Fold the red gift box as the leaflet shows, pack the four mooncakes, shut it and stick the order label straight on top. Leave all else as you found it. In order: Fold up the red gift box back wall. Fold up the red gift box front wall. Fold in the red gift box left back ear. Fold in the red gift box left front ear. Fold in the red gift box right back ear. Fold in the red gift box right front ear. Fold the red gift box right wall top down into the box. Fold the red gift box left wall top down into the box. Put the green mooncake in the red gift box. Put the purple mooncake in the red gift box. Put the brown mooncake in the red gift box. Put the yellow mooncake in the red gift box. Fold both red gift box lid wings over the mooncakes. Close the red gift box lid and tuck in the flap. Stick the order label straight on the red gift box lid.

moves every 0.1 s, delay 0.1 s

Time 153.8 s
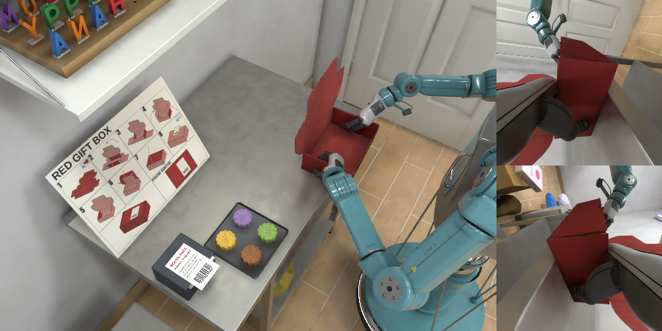C553 R582773501440577524444482419001t511540623i521555624m504557625e693737510 L552771453452576544449517415001t515459621i520444622m505442623e582735345

Lm500508497
L501500501
Lt504476488i501514495m500509497
hold
L501502501t503480491i500511496m500508497
L501506501t502484494i499507498m500506498
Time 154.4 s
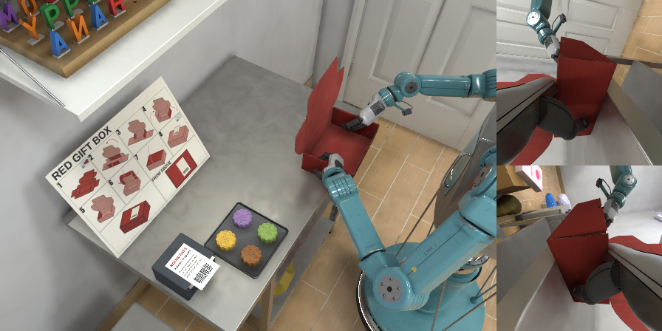C553 R582773501440577524444482419001t511540623i521555624m504557625e693737510 L552771453452576544449517415001t515459622i522445623m504442624e582734345

L501509501t501488496i499504499m500504499
L501512501t502490497i500503499
L500515501t503492498i500502499m501503499
L500518502t503493498m501502499
L500519501t503493498
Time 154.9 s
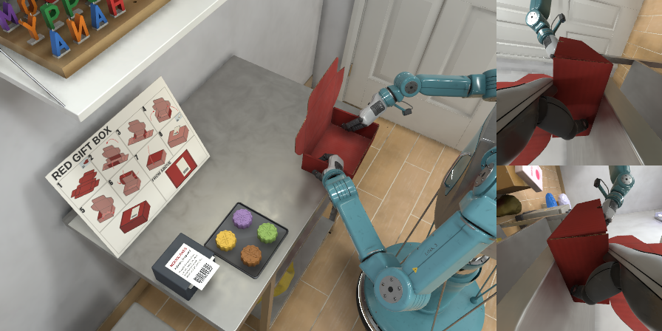C553 R582773501441577524444482419001t511540623i521555624m504557625e693737510 L552773454452575545450518416003t513461623i521444623m504442624e583735345

Lt503493498
L500518501499500501500t504494498i500501500m500501500
hold
hold
hold
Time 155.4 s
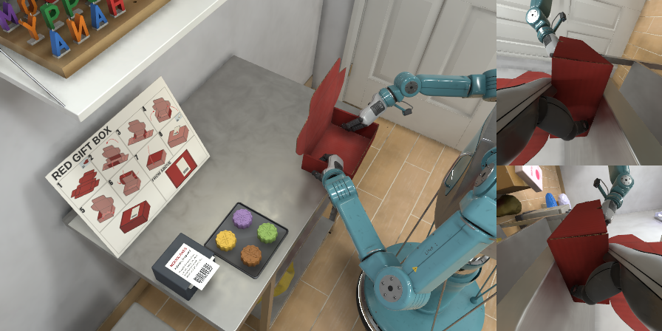C553 R582773501441577524444482419001t511540623i521555624m504557625e693737510 L552773454453576544451519415004t512462623i521445623m505443624e583735346

Lt504493498
R500506500 L500514499t504490497i499502499m500501499
R500503500 L500508499t505486496i499504499m500503499
R498501501 L497504501t505485495i500505498
R494500504502501502500 L492502505501502502500i500505498
R489499507501502502500 L486501510501503502500m500504498
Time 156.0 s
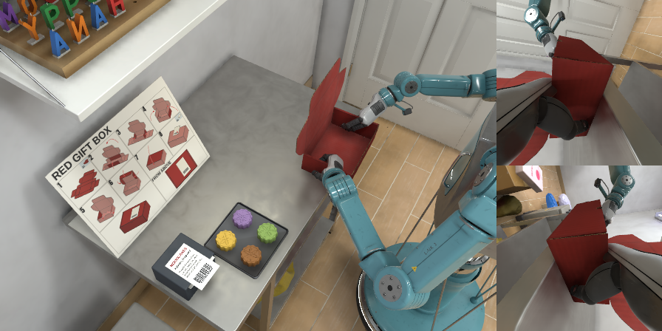C553 R582773501441577524444483419001t512540623i521555624m504557625e693738510 L552773454453577543451517415002t512461623i521445623m505443624e583735346

R484500510501502502500 L481502513501504502500t504486495i499506498m500505498
R482500511501502502500 L478502514501504501500
R482500511501503501500 L478502514501503501500
R485501509 L482502512501503501500
R492501505 L490502507
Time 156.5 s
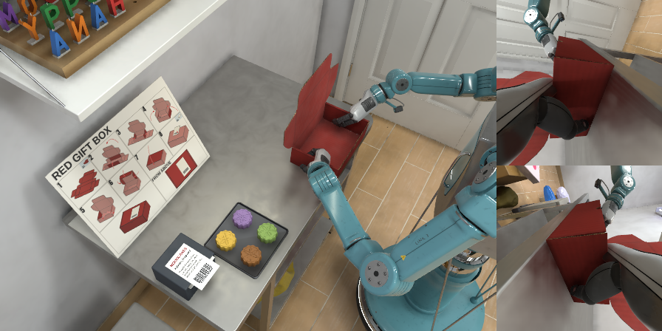C553 R574773506441576528441483421002t512540623i521555624m504557625e686738510 L542773460454576545447517417002t513461623i520445624m505443624e575732353

hold
hold
hold
B500507500
B500522500
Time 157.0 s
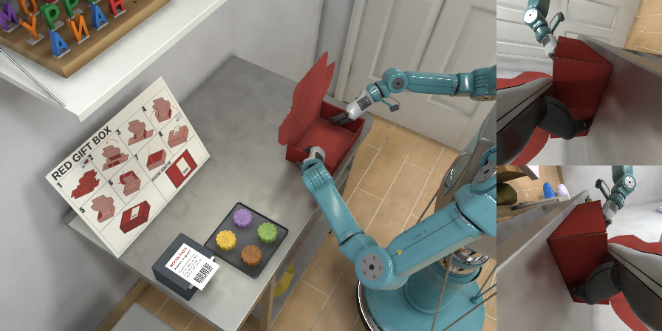C553 R572773507442576528440483422002t512539623i521555624m504557625e683737509 L539773461454576546445517418002t513461623i520445624m505443624e573731355

B501537500
B501546500
B500547500
B500540500
Lt502486495 B500526500
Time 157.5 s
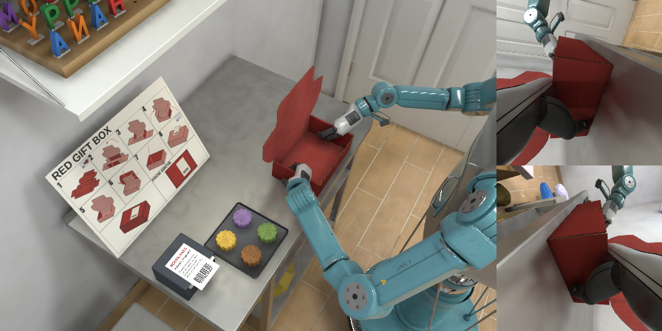C553 R560773489442576528440483422002t512539623i521555624m504557625e673737494 L527773444454576546446517418002t513461623i520445624m505443624e562731340

B500510500
hold
hold
hold
hold
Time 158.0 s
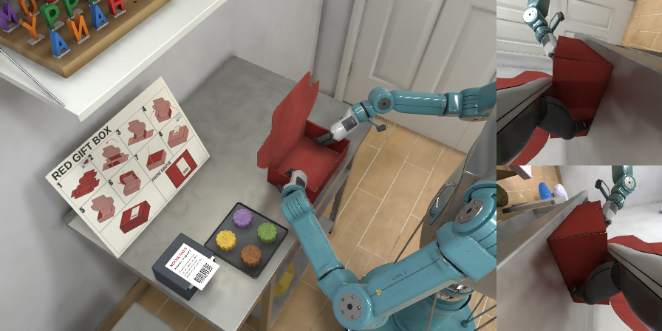C553 R558773485442576528440483422001t512539623i521555624m504557625e669737488 L525773440454576546446517418002t512461623i520445624m505443624e558731334

hold
R500499500500500500500t502510496i500496498m500495498 L500499500500500500500t502490497i500504499m500503499
R500498500t500503499i500499499m500498499 L500498500t501497499i500501499m500501499
Rt500499500i500501500m500501500 L500498500t500501500i500499500m500499500
R500496500t500499500i500501500m500502500 L500495500t500502500i500499500m500499500
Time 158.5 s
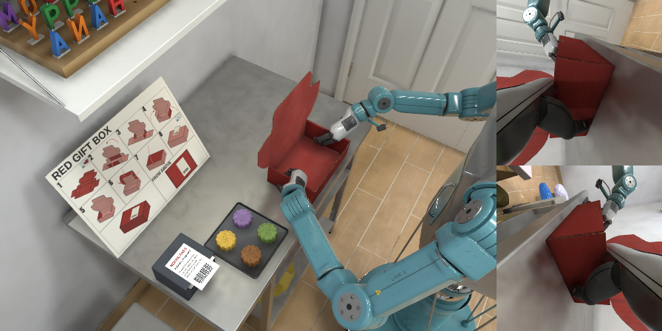C553 R558773485442577528440484422003t511538623i521555624m504558625e669737488 L525772440454576546446517418003t512462623i520444624m504442625e558731334

R501484499t501498500i500502500m500502500 L502484499t500502500i500498500m500498500
R502472498t501498500i500502500m500502500 L503472499t500502500i500498500m500497500
R503466496t501494501i500507501m500506500 L504467499t501507500i500493500m500494500
R504467497499501499500t502488501i500513501m500511500 L503468497499499499500t502514500i500486501m500488500
R508470503493509497500t502487501i500512501m500511500 L499476489496495495500t502518501i500481501m500484500
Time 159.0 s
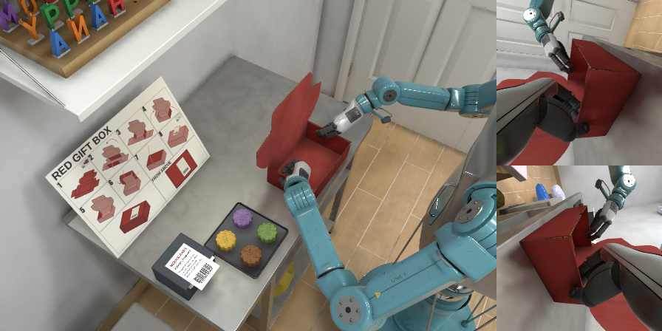C553 R559761484442576528440483422014t512533624i521561625m504563625e670736490 L526760440454576546446517418015t512468623i520439624m504437625e556729332

R514473508486518495500t502490500i500508500 L494485479493491490500t502519501i501480501m500483501
R517476511482523494500i500504500e505507490 L491491473492489487500t501519501i501481501m500482501
R518477513481524493500t501498500e502507489 L489493472491488487500t501516500i500484500m500484500
R518477513480525492500 L489494472490487487500i500491500
R518477513480525492500 L489494472490487486500
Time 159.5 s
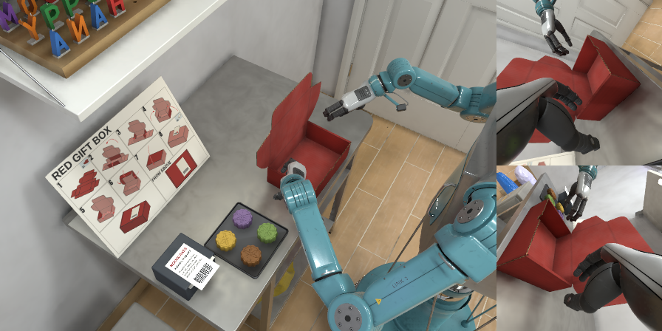C553 R568747489460589522415473454036t514521624i521572625m504572626e672738488 L522754427464589527465514407070t515495625i521409626m504410625e553724327

R518477514481525493500 L489494472491487486500t500502500
R517478514482524493500 L490495472491487486500
R515482512484520494500 L492497473492484488500
R512486508488516495500 L495500475494481491500
R507492504493509497500 L498506478497477495500
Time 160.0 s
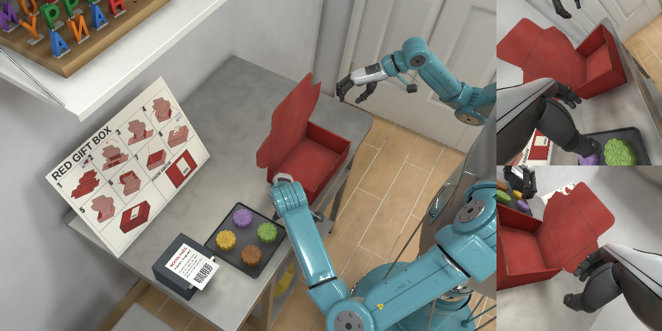C553 R577736495477597504403477502036t515521624i521572625m504572626e668738487 L518752411482598505494504400076t515498624i521407626m504408625e551718321

L498514480499477499500
L491525483500485500500
L484531486
L487522492
hold
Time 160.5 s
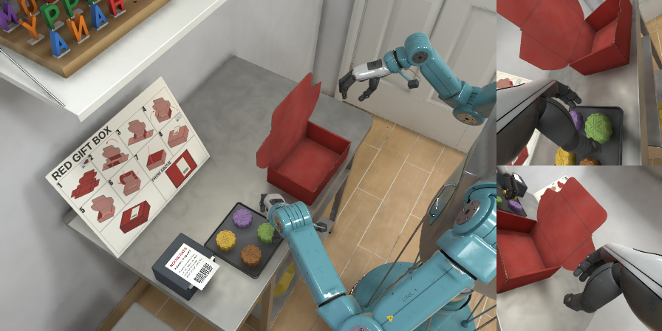C553 R578735495479598501403479508036t515521624i521572625m504572626e667738487 L514762401485599499520502402076t515498624i521407626m504408625e556719314

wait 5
L501500500
hold
hold
hold
L499509500t500495500i500504500m500505500
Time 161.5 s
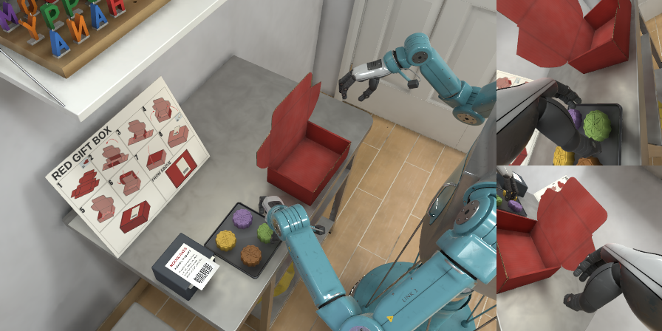C553 R578735495479598502403479508036t515521624i521572625m504572626e667738487 L514763401485599499520502402076t515498624i521407626m504408625e556720314

L498518500500501500500
L498522500t500495500i500504500m500505500
L498520500500501501500t500495500i500504500m500505500
L499512500i500504500m500505500
Lt500496500i500504500m500505500
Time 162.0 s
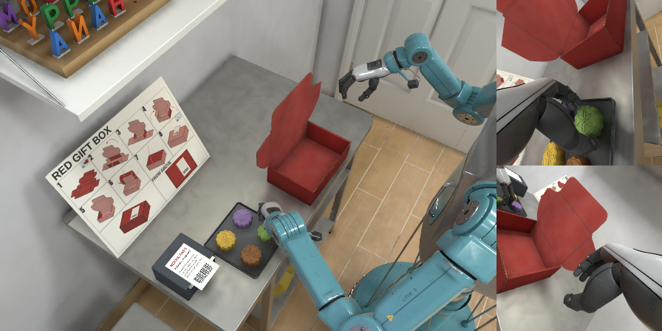C553 R578735495479598502403479508036t515521624i521572625m504572626e667738487 L513771401484599499519502402065t515493624i521412626m504414625e557722315

Lt500496500i500504500m500505500
Lt500496500i500505500m500505500
Lt500496500i500505500m500505500
Lt500496500i500505500m500501500
Lt500501500i500505500m500499500
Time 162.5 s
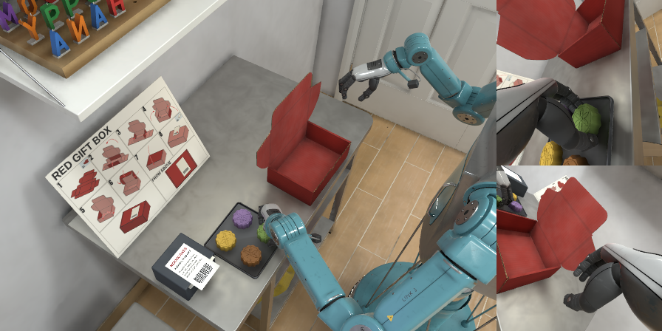C553 R578735495479598502403479508036t515521624i521572625m504572626e667738487 L513772401484599499518502402053t515488624i521419626m504421625e558722315

Lt500497500i500501500m500501500
Lt500492499i500503499m500503499
Lt501487499i500506499m500505499
Li500507499
Lt501488499i500508500m500505500
Li500508499m500506499
hold
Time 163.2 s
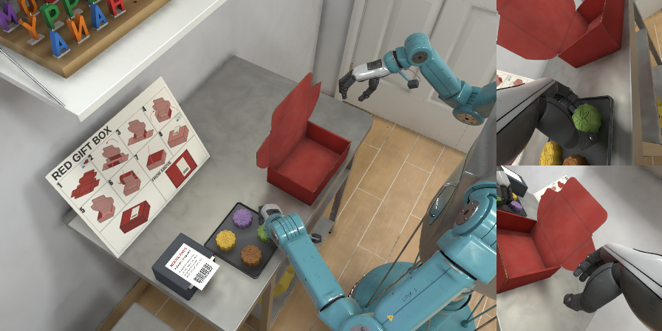C553 R578735495479598502403479508036t515521624i521572625m504572626e667738487 L513772401484599499518502402048t515486624i521422625m504422625e558722315

Lt500488499m500505499
hold
hold
L500486500
L502470501
L509456507
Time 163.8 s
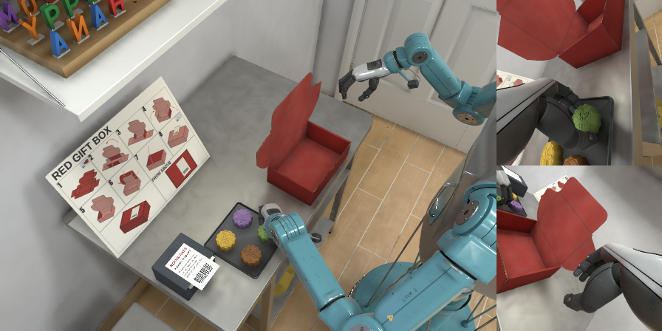C553 R578735495479598502403479508036t515521624i521572625m504572626e667738487 L513770401484599499518502402048t515486625i521423625m504423625e557722315

L517451513500502499500
L513461517500512499500
L505477520500522500500
L505489530500523500500
L512495541500520500500
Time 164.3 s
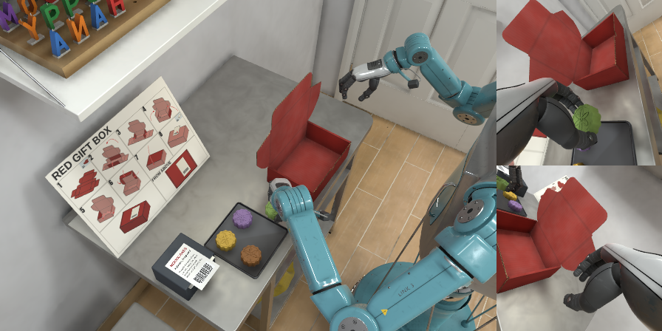C553 R578735495479598502403479508036t515521624i521572625m504572626e667738487 L518750408484599502502502400048t515486625i521423625m504423625e551717319

L520498551500516500500
L524500556500512500500
L526501558500510500500
L527501559500510500500
L527500559501510500500
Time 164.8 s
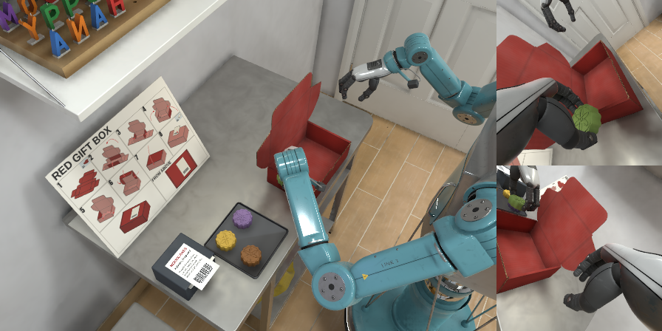C553 R578735495479598502403479508036t515521624i521572625m504572626e667738487 L528749435485599506474502404048t515486625i521423625m504423625e546720344

L526500558501510500500
L526500558501511500500
L525503556501510500500
L520519541500506500500
L513536522
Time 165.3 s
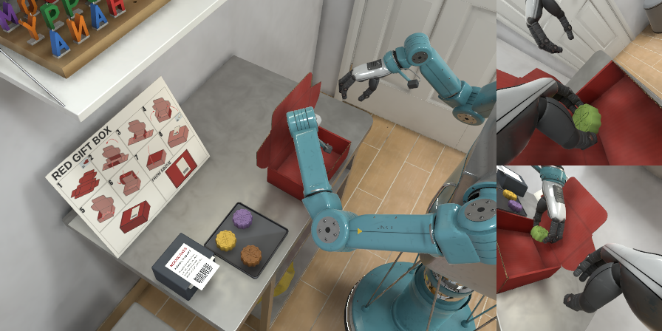C553 R578735496479598502403479508036t515521624i521572625m504572626e667738487 L542750467487599509455502411048t515486625i521423625m504423625e550717374

L506545508
L501544501
L500534500
L500522500
L500510499
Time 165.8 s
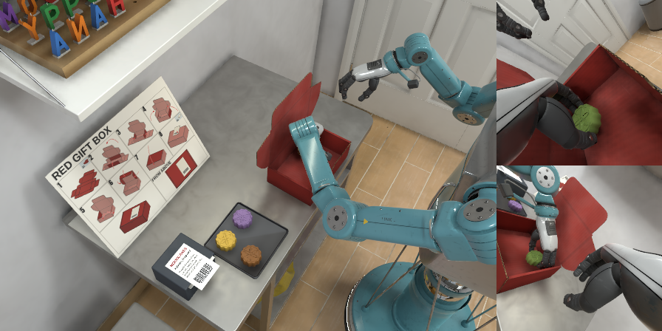C553 R578735496479598502403479508036t515521624i521572625m504572626e667738487 L546771473487599509454502411048t515485625i521423625m504423625e557722380

L500503499
hold
Lt502488498i499507499
Lt501491499i499505500m500503500
Lt500497500i500502500m500501500
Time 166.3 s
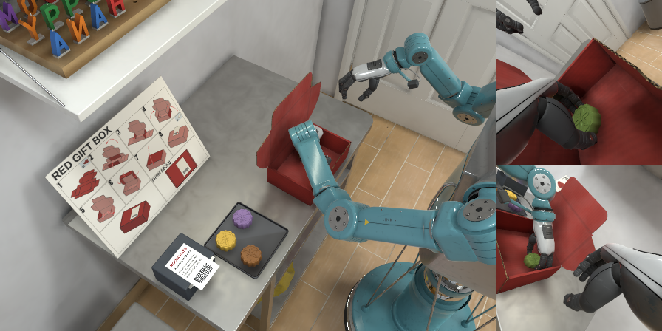C553 R578735495479598502403479508036t515521624i521572625m504572626e667738487 L546773473487599509454502411048t515485624i521422625m504423625e558722380

Lt499501500i501500500m500499500
Lt500501500i501499500m500499500
Lt500502500i500498500m500498500
Lt500502500i500498500m500498500
Lt500505500i500495500m500494500
Lt500509500i500490500m500489500
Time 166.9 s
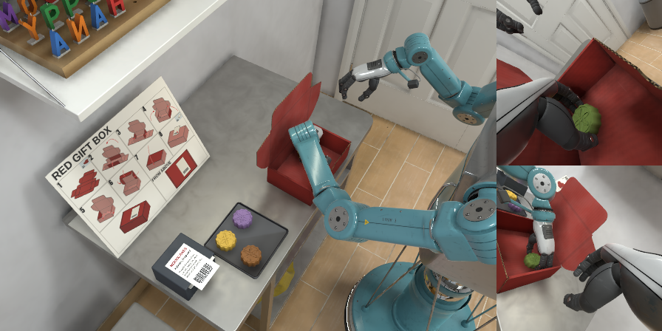C553 R578735495479598502403479508036t515521624i521572625m504572626e667738487 L546773472487599509454502411054t515488625i521420625m504420625e557722380

Lt500510500i500489500m500489500
Lt500506500
hold
Lm500498500
L500498500
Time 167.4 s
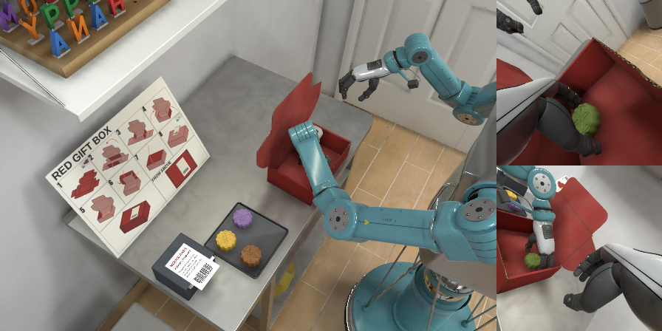C553 R578735495479598502403479508036t515521624i521572625m504572626e667738487 L546773472487599509454502411076t515499625i522408625m504408625e557722380

L500487500
L500473500
L500460500
L498456497500499500500
L488467482500497500500
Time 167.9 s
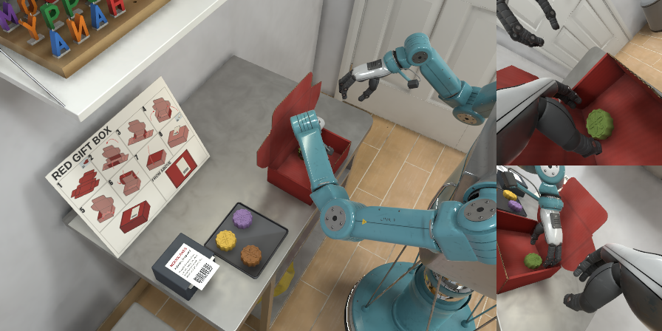C553 R578735496479598502403479508036t515521624i521572625m504572626e667738487 L545757472487599509454502411076t515499625i522408625m504407625e553718379

L477484465500494500500
L470494454500492500500
L468498451500491499500
L468499451500491499500
L468499450499491500500
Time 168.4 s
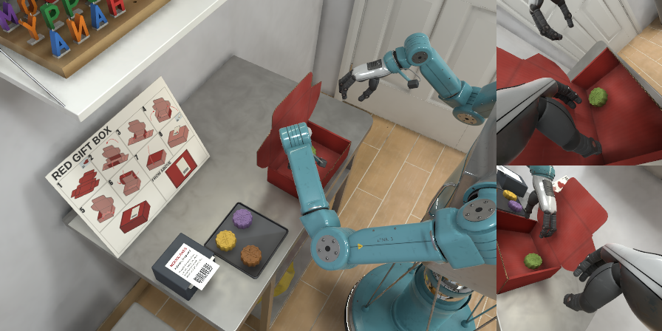C553 R578735495479598501403479508036t515521624i521572625m504572626e667738487 L532753452486599508466503406076t515499625i522408625m504407625e548720362

L468499450499491500500
L468499450500491500500
L468498451500490500500
L468499453499489500500
L469501464499486500500
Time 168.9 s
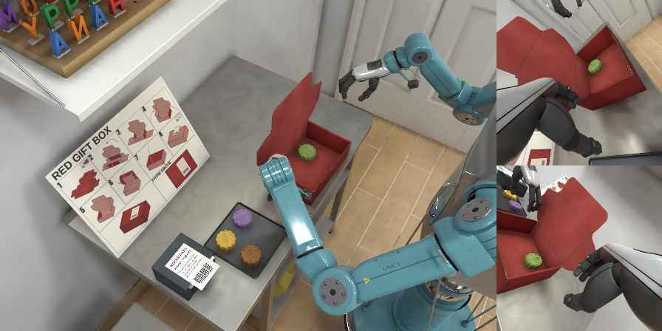C553 R578735495479598501403479508036t515521624i521572625m504572626e667738487 L513752422485599505485502401076t515499625i522408625m504407625e546718335

L471505477500481500500
L474510489500479500500
L476516494500480500500
L478523493500487500500
L480528490
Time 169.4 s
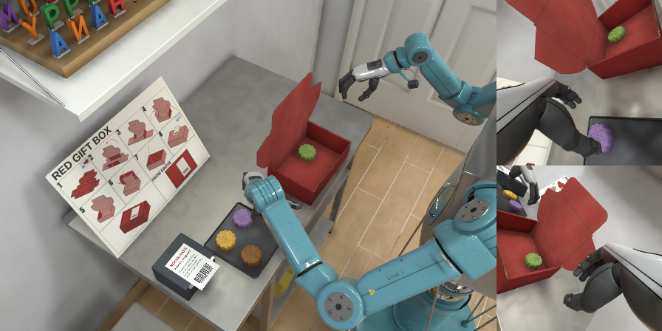C553 R578735496479598502403479508036t515521624i521572625m504572626e667738487 L500757415485599500517503401076t515499625i522408625m504407625e547719332

L488520493
L496508498
L500501500
hold
L500501500t500498500i500503500m500503500
L500508500t500496500i500505500m500505500
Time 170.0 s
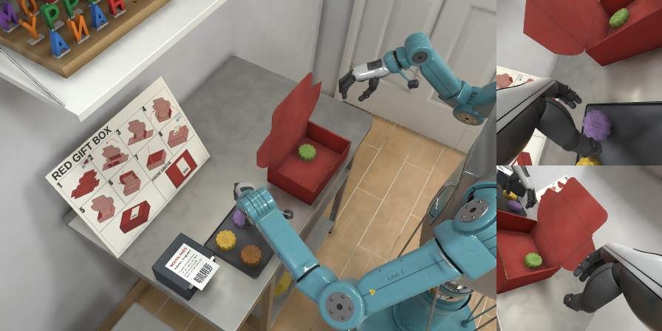C553 R578735495479598502403479508036t515521624i521572625m504572626e667738487 L496764413484599499518502402076t515499625i522408625m504407625e548720332

L499515500
L499519500t500496500i500505500m500505500
L499519499t500496500i500505500m500505500
L500512499i500505500m500505500
L500504500t500497500i500505500m500505500
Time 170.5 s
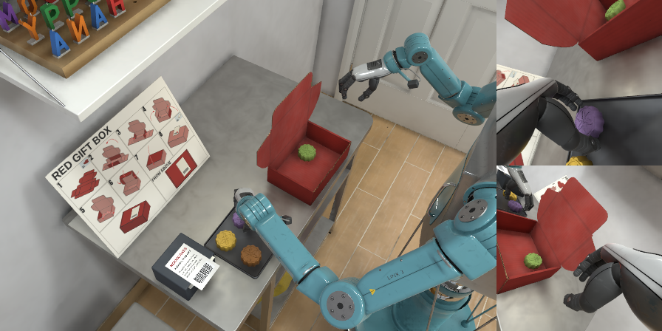C553 R578735495479598502403479508036t515521624i521572625m504572626e667738487 L496771412485599499518502402064t515494625i522415625m504414625e550722333

Lt500496500i500505500m500505500
Li500505500m500505500
Lt500496500i500505500m500505500
Lt500496500i500501500m500505500
Lt500501500m500506500
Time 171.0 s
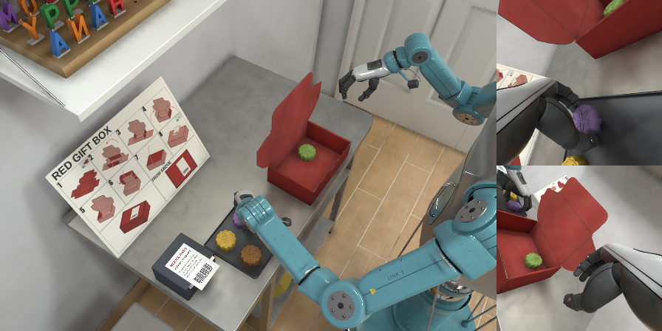C553 R578735495479598502403479508036t515521624i521572625m504572626e667738487 L496772412484599499518502402052t515489625i522422626m504422626e550723333

Lt500496500i499503500m500501500
Lt500491499i499506499m500502499
Lt501486499i500508499
Li500507499m500503499
Lt501487499i500509499m500505499
L500497500m500506499
L500485500
L501470501
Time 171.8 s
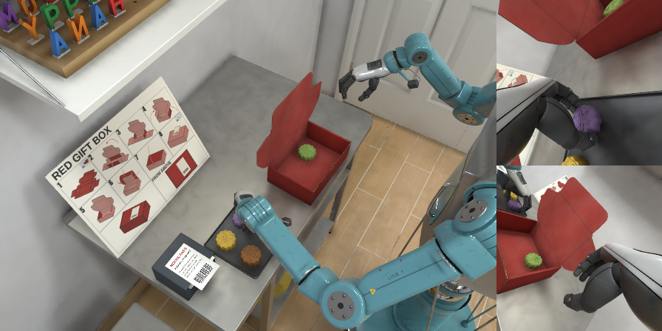C553 R578735495479598502403479508036t515521624i521572625m504572626e667738487 L496772412484599499518502402048t515487625i521424625m504424625e550723333

L510457507500501500500
L519452511500503500500
L525461508500512500500
L527477505500522500500
L532490512500524500500
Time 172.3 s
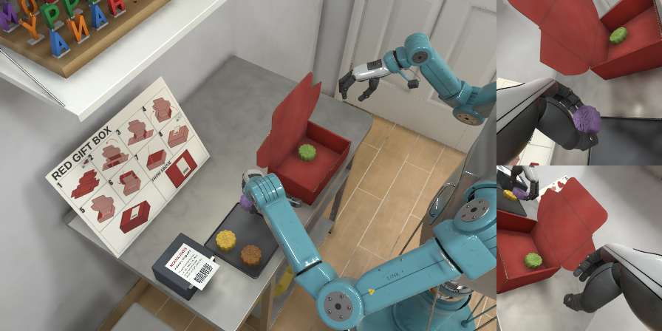C553 R578735496479598502403479508036t515521624i521572625m504572626e667738487 L502752416484599501511503401048t515487625i521425625m504425625e546718331

L538496524500520499500
L544499535500515499500
L547500541499512500500
L548501544500511500500
L547501544500511499500
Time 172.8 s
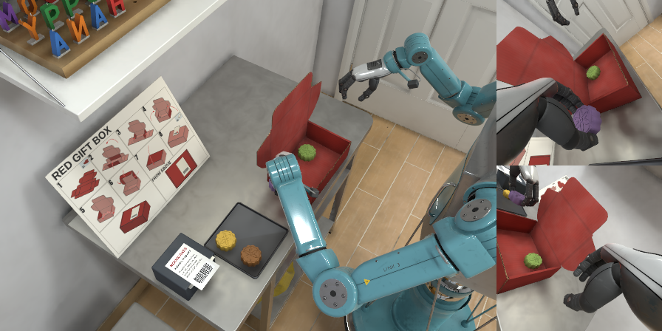C553 R578735495479598502403479508036t515521624i521572625m504572626e667738487 L523749430485599505477502403048t515487625i521425625m504425625e546719340

L547501544500510499500
L547500544500510500500
L548501544500510500500
L545504542501510500500
L533519532501506500500
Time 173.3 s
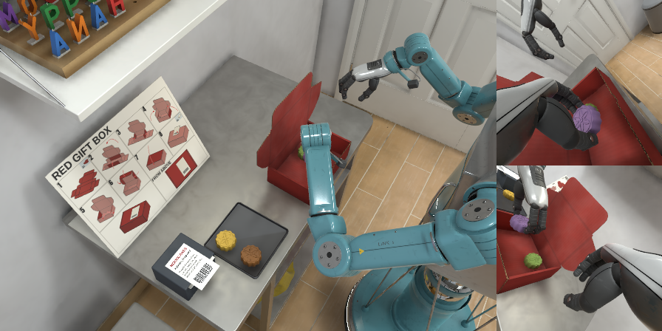C553 R578735495479598502403479508036t515521624i521572625m504572626e667738487 L549750454486599508458501409048t515487625i521425625m504425625e549722361

L518534520t500487498m500504499
L507544508
L502544502
L500534499
L499521499
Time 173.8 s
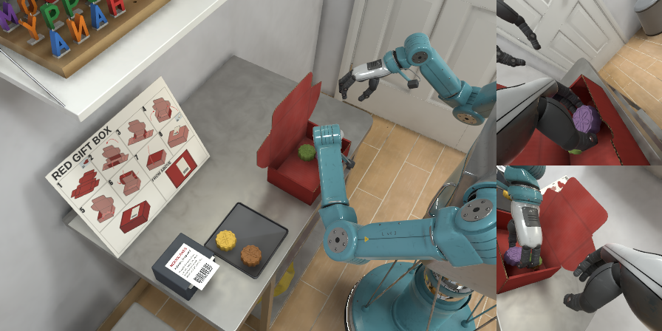C553 R578735495479598502403479508036t515521624i521572625m504572626e667738487 L559769464487599509454502411048t515487624i521425625m504425625e558729369

L499510500
L500503500
hold
hold
Lt500491499i500506499m500503499
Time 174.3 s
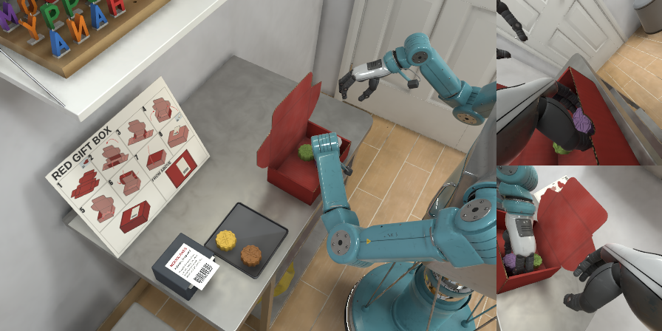C553 R578735495479598502403479508036t515521624i521572625m504572626e667738487 L559773464487599509454502411048t515487624i521425625m504425625e559729368

Lt500497500i500502500m500501500
Lt500501500i500499500m500499500
Lt500501500i500498500m500499500
Lt500501500i500498500m500498500
Lt500502500i500498500m500498500
Lt500505500i500493500m500493500
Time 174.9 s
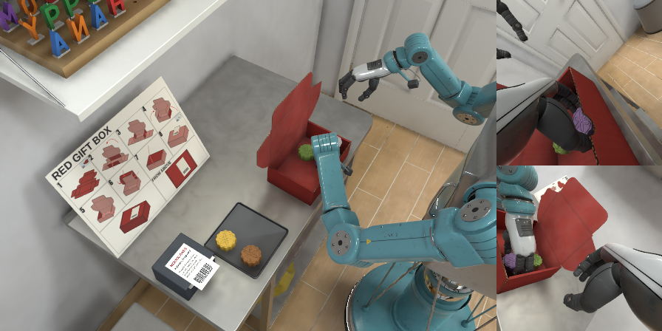C553 R578735495479598502403479508036t515521624i521572625m504572626e667738487 L559773463487599509454502411052t515490624i521422626m504423626e559729368

Lt500510500i500488500m500488500
L500501500i500488500m500487500
Lt500504500
hold
hold
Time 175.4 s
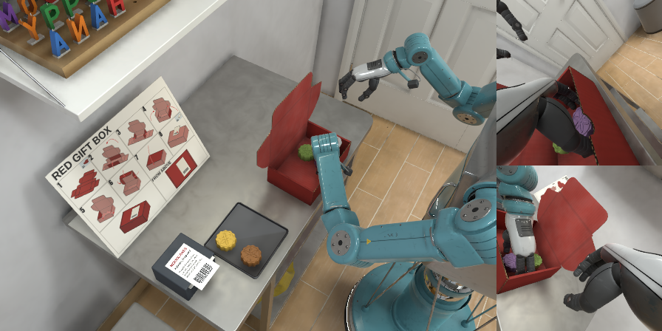C553 R578735495479598502403479508036t515521624i521572625m504572626e667738487 L559773463487599509454502411075t515499624i522409626m504409626e559729368

L500497500m500499499
L500485500
L500471500
L500457500
L497452497
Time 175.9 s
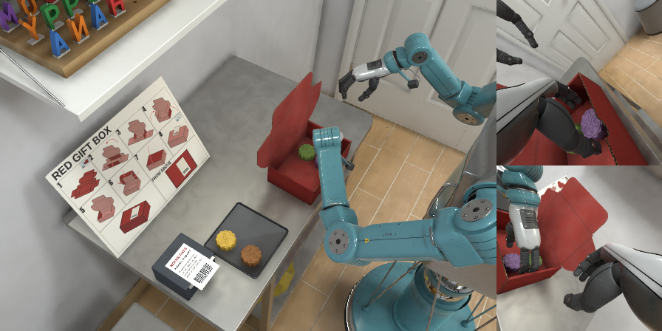C553 R578735495479598502403479508036t515521624i521572625m504572626e667738487 L559762463487599509454502411076t515499624i522408626m504407625e556726369

L482467480500497500500
L467488461499493500500
L460498452499490499500
L458499452500490499500
L459499452500491500500
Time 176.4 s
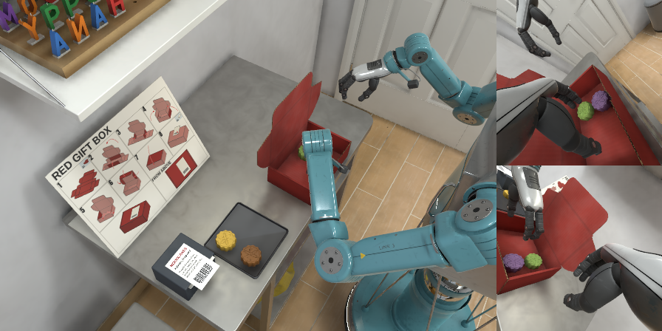C553 R578735495479598501403479507036t515521624i521572625m504572626e667738487 L545753447486599508464502407076t515499624i522408626m504407625e550724357

L459499452500491500500
L458499452499490500500
L458499452499490500500
L459498452500490500500
L460499451500490500500
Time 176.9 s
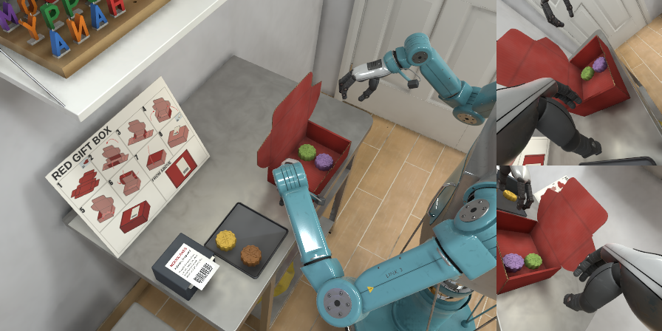C553 R578735496479598501403479508036t515521624i521572625m504572626e667738487 L522752421485599505481502402076t515499624i522408626m504407625e548720333

L469502447500485500500
L478505443499480500500
R500500500 L482509444499480500500
L482513450500483500500
L481523465500489500500
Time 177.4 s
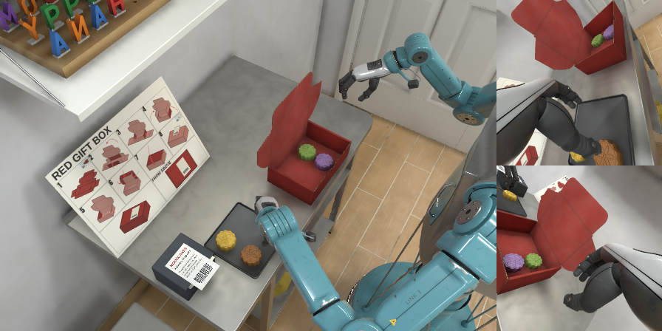C553 R578735495479598501403479508036t515521624i521572625m504572626e667738487 L508754392484599501511502401076t515499624i522408626m504407625e553712309

L481530480
L488523491
hold
hold
hold
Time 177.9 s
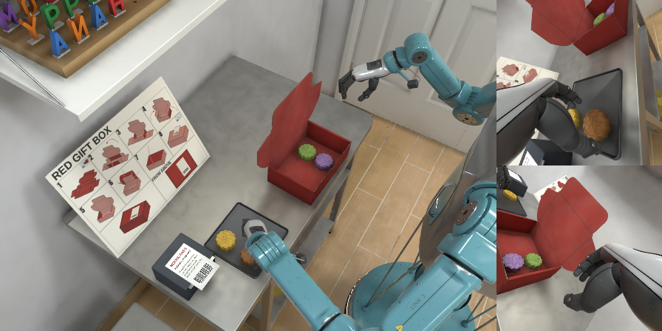C553 R578735496479598502403479508036t515521624i521572625m504572626e667738487 L502764384485599500518502402076t515499624i522408626m504407625e556712305

L499508500t500497500i500502500m500503501
L498516500t500495500i500504500m500505501
L499520500m500505500
L499519501t500495500i500504500m500505500
L500512501t500495500i500504500m500505500
